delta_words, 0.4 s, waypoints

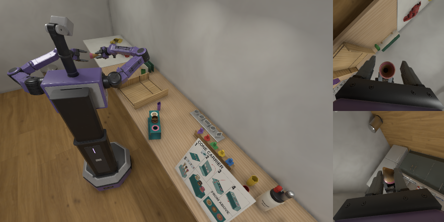R -599 712 1382, -87 44 22, 15 67 -73, 31. L -697 720 1368, 61 44 66, -13 -76 63, 70. Base. Camera 1065, 5 71 70, 100 -7 0

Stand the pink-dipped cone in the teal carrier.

R right 1 up 1 near 1 tipaway 0 close 1 L right 1 up 1 near 1 tipaway 0 open 1 B396490611
